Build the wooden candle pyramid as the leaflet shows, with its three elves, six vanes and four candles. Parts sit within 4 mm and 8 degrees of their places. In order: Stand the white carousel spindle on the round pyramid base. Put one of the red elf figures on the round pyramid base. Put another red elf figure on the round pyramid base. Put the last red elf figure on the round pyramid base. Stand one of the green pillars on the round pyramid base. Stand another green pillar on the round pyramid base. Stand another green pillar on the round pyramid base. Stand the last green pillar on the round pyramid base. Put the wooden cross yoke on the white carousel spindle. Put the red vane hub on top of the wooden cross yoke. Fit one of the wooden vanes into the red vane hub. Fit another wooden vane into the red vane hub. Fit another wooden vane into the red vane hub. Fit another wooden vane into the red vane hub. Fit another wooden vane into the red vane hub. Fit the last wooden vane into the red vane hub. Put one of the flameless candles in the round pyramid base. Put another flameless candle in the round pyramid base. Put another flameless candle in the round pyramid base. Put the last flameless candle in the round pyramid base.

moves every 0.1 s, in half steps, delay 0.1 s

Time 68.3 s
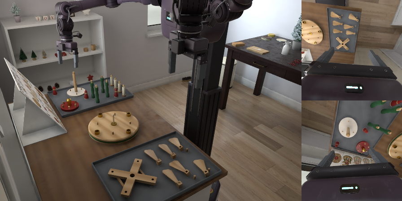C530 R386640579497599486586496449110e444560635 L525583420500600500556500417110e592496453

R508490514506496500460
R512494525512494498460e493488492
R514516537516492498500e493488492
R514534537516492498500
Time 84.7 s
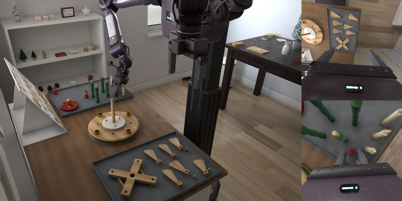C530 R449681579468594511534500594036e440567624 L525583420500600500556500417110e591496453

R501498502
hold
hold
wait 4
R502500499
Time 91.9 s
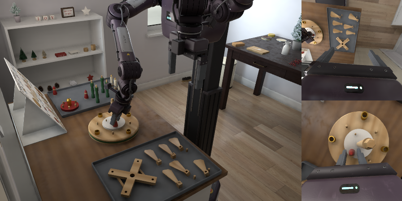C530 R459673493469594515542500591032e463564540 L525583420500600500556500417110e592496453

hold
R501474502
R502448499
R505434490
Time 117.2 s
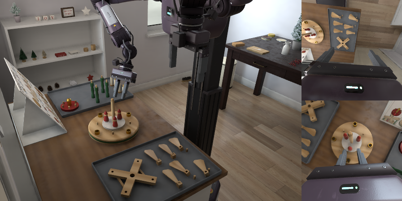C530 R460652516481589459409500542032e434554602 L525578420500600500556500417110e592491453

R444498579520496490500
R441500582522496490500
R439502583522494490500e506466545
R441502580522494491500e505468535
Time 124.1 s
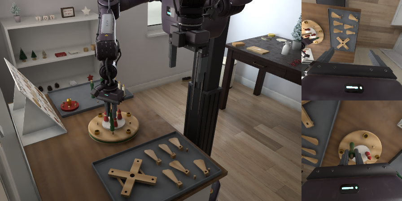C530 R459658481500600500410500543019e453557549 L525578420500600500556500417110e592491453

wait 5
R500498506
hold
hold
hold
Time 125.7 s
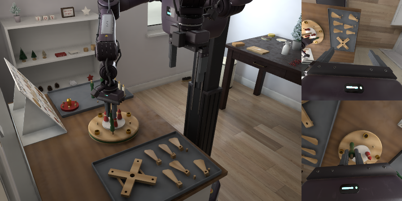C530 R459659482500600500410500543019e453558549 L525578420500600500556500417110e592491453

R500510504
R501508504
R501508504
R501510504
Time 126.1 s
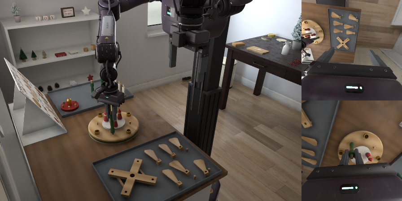C530 R459660482500600500410500543019e453559549 L525578420500600500556500417110e592491453

R501514504
R501520504
R502522506
hold
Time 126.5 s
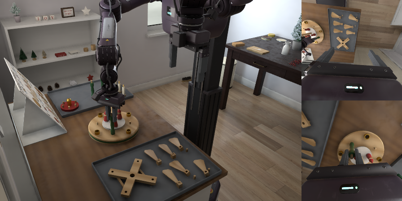C530 R459663482500600500410500543019e454560548 L525578420500600500556500417110e592491453

R501500504
hold
hold
R501500504500500500513
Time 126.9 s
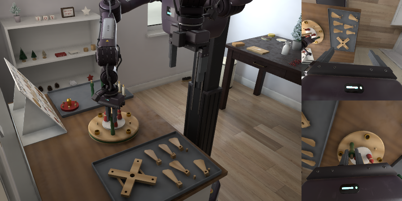C530 R459663482500600499410500543019e454560548 L525578420500600500556500417110e592491453

hold
hold
hold
hold
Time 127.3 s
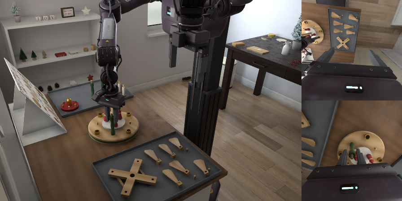C530 R459664482500600500410500543032e454561548 L525578420500600500556500417110e592491453

hold
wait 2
R499474503
R500446504
R499424509
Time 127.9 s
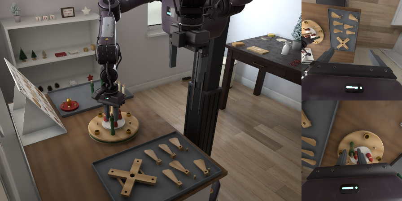C530 R459658482500600499410500543032e452557549 L525578420500600500556500417110e592491453

R497414520500500500504e473446519
R491426550e462440536
R486450580502498499500e456448564
R481478597
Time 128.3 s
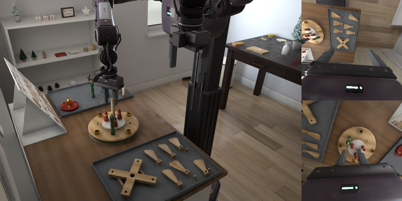C530 R457644489500600499409500542036e446548555 L525578420500600500556500417110e592491453

R480500604499496498500
R478512605
R479512602502498499500
R481512603502496499500
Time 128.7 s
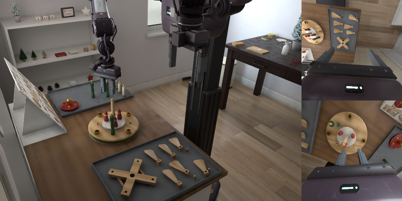C530 R451644514500600499408500540036e435544580 L525578420500600500556500417110e592491453

R481512603
R480512604500498500500
R480512604500496500500
R480512604
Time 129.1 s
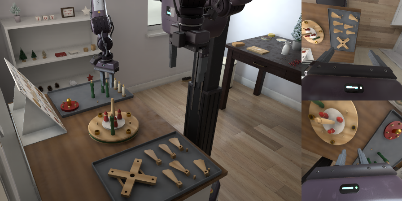C530 R447646534500600499408500538036e433544596 L525578420500600500556500417110e592491453

R477512603500498500500
R479512602502498499500
R481514601503496501500
R482514599
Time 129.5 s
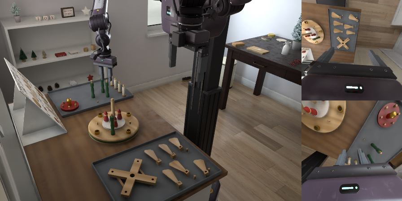C530 R442649556500600500407500536036e436544619 L525578420500600500556500417110e592491453

R483514590500498500500
R486516576
R489520560500498500500
R492522535
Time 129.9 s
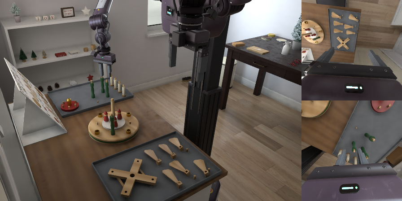C530 R438654576500600500406500534036e445544639 L525578420500600500556500417110e592491453

R497520514
R501512504
hold
hold
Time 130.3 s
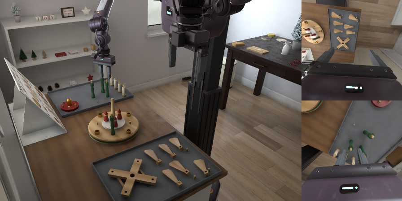C530 R437657578500600500406500534036e445545639 L524578420500600500556500417110e592491452

hold
hold
hold
R502500499
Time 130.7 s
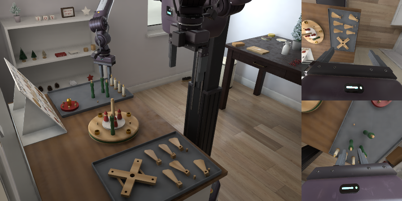C530 R437657578500600500406500534036e446545639 L525578420500600500556500417110e592491453

hold
R502498499
hold
hold
hold
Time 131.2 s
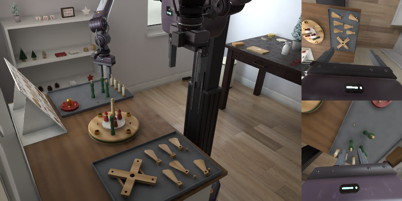C530 R437657578500600500406500534036e445545639 L525578420500600500556500417110e592491452

R505518502
R508538503
R506546504
R503542501
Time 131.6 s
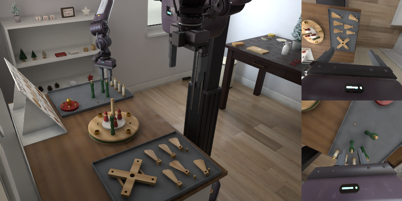C530 R438662578500600500406500534036e444547637 L525578420500600500556500417110e592491453

R503532501e496522489
R503522501e497516493
hold
hold
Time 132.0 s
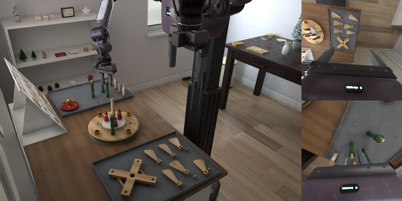C530 R438669578500600500406500534036e443550635 L525578420500600500556500417110e592491453

R503500501
R501500502500500500464
hold
hold
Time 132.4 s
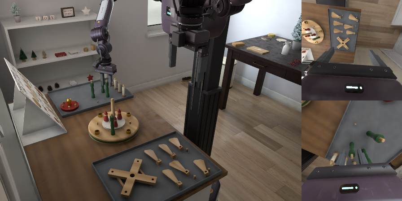C530 R438669578500600500406500534036e443551635 L525578420500600500556500417110e592491453

hold
hold
hold
hold
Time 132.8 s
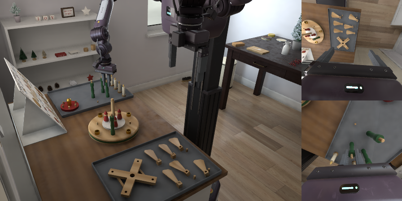C530 R438669578500600500406500534019e443551635 L525578420500600500556500417110e592491453

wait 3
R503478501
R505458496
R513458478
R524466457
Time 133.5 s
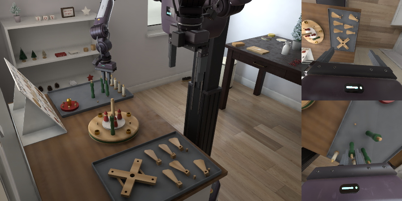C530 R438663577500600500406500534019e444549636 L525578420500600500556500417110e592491453

R535474433501502502500
R542482413501504502500
R548488407500504500500
R548488407e469510401
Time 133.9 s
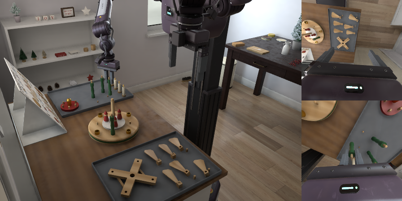C530 R445659564499600500406499535019e439550626 L525578420500600500556500417110e591491453

R549488409500504500500 L503498503
R548488411
R548488411500504500500
R547486409
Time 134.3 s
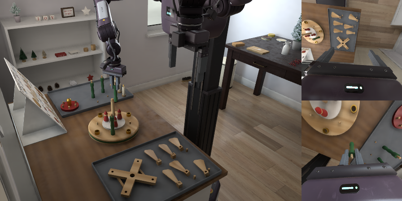C530 R456656543500600500407499538019e434553604 L525578420500600500556500417110e592491453

R546486408500502500500
R547488409498504501500
R547490414498504501500e521506404
R544490419
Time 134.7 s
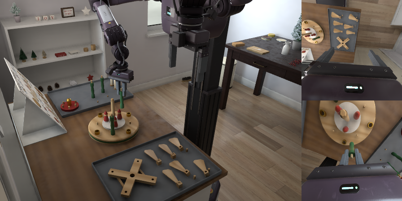C530 R468654520499600500409499541019e437556577 L525578420500600500556500417110e592491453

R538494430500502500500
R530500444
R520508462497502499500
R511514479
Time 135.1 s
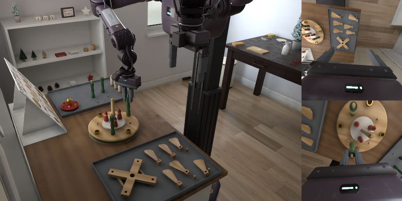C530 R476653504500600501409499542019e443558564 L525578420500600500556500417110e592491453

R505518492
R502518499
R501512504
hold
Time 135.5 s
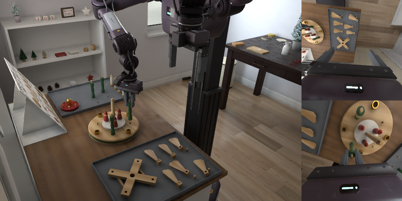C530 R477657502500600500410500543019e444560562 L525578420500600500556500417110e592491453

hold
hold
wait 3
R500498504
hold
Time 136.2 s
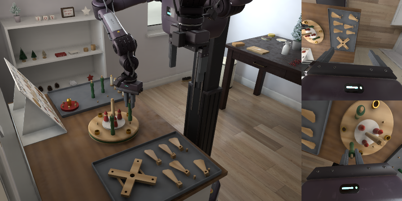C530 R477658502500600500409500543019e444560562 L525578420500600500556500417110e592491453

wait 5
R501500502
R500506504503500501500
R500510506
R501510504
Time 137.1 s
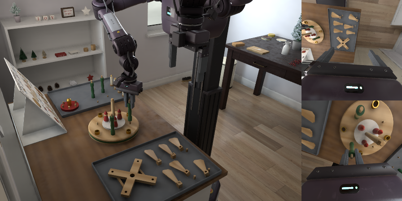C530 R477659503499600501409499542019e445561562 L525578420500600500556500417110e592491453

R501508502
R501508504
R501510504
R500510504
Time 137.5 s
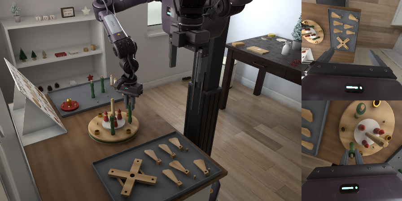C530 R477660503499600501409499542019e445561561 L525578420500600500556500417110e592491453

R500514504
R499514503
R501510502
hold
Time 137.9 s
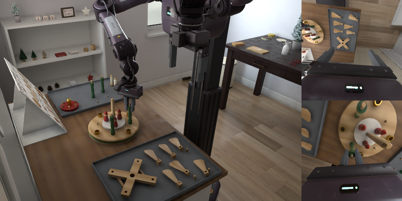C530 R477663503500600501409499543019e445563561 L525578420500600500556500417110e592491453

hold
hold
hold
R501500504499500498513
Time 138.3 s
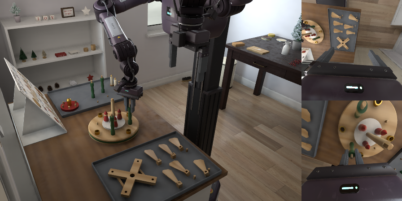C530 R477663503499600501410499543019e446563561 L525578420500600500556500417110e592491453

hold
hold
R501500502
hold
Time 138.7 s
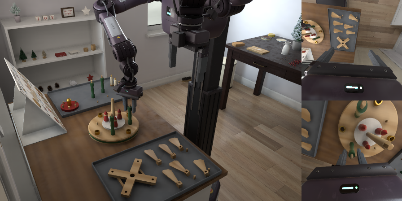C530 R477664503500600501409500543032e445563562 L525578420500600500556500417110e592491453

hold
R501474504
R498448507500500500504
R483440523
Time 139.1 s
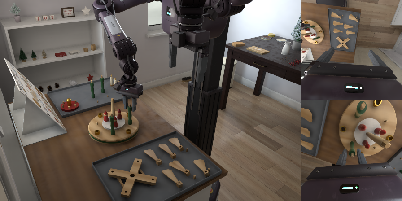C530 R476658503500600501409500543032e444560563 L525578420500600500556500417110e592491453

R467446542e471452537
R449466564500498500500e467444553
R438484579500496500500
R436494586
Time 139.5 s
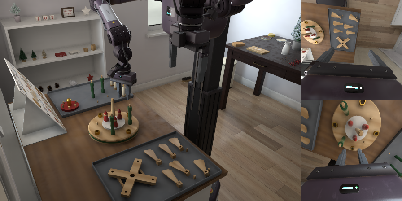C530 R468650513500600501409499542036e438552571 L525578420500600500556500417110e592491453

R435496587500496500500
R435496582
R435496582500498500500
R436496584500496500500
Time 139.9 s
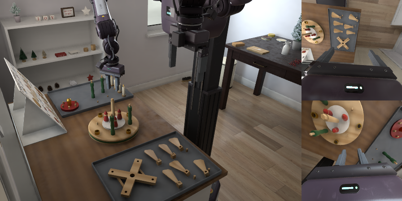C530 R451649534500600500408500539036e433547597 L525578420500600500556500417110e592491453

R436496584
R434496585500498500500
R434496585500496500500
R436496584
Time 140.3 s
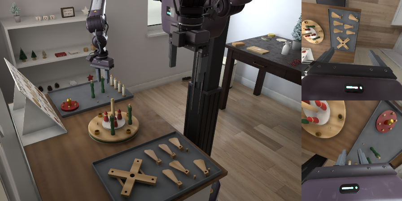C530 R437649550500600500407500537036e434545613 L525578420500600500556500417110e592491453

R435498582500498500500
R437502577500496500500
R442510573
R456522559
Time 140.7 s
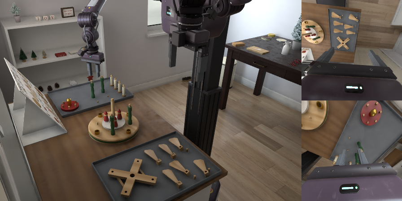C530 R421650569500600500406500534036e441544631 L525578420500600500556500417110e592491453

R471532541501498502500
R484532521
R497524508
R503512501
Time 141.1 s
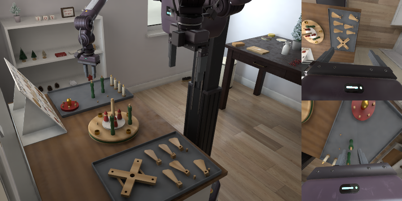C530 R417656575500600500406500533036e441546632 L524578420500600500556500417110e592491453

hold
R503500501
hold
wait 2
R502498499
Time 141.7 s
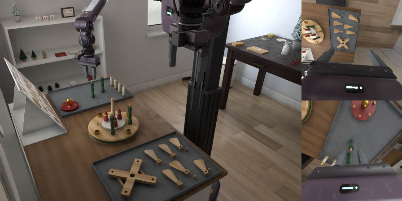C530 R417657575500600500406500534036e441546632 L524578420500600500556500417110e592491453

hold
R502498499
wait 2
R505518502
R508538503
R507544502
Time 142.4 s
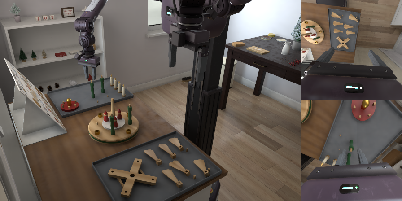C530 R417660575500600500406500534036e441548630 L525578420500600500556500417110e592491453

R503542501e487510473
R503532501e491512478
R501518502500500500500e494510485
R503510503e496506491
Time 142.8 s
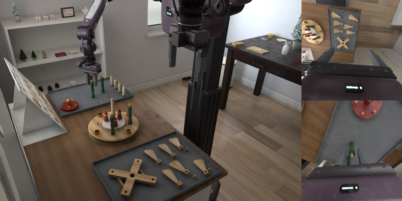C530 R418668575500600500406500534036e439550626 L524578420500600500556500417110e592491453

hold
hold
hold
R502498499500502500464
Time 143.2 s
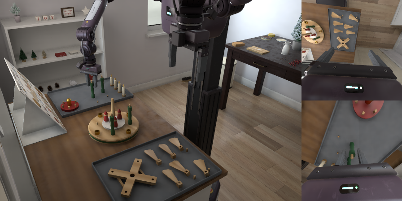C530 R418669575500600500406500534036e439550627 L525578420500600500556500417110e592491453

hold
hold
hold
hold
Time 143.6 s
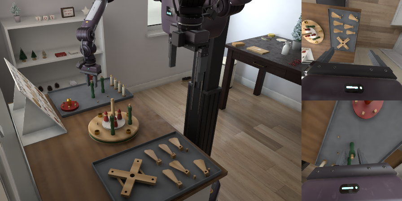C530 R418669574500600500406500534036e439550626 L524578420500600500556500417110e592491453

hold
R501500502
hold
hold
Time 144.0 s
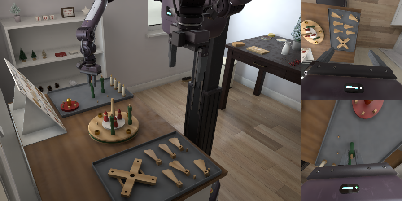C530 R418669575500600500406500534019e439550626 L525578420500600500556500417110e592491453

hold
R503480501
R504460499
R506456483
R513464461
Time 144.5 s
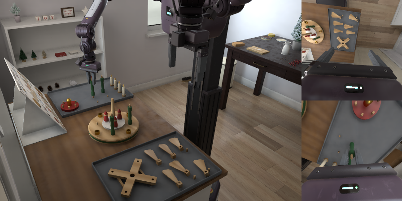C530 R418664574500600500406500534019e440548628 L524578420500600500556500417110e592491453

R518474433500502500500
R523482414500504500500
R527486407
R527488407500502500500
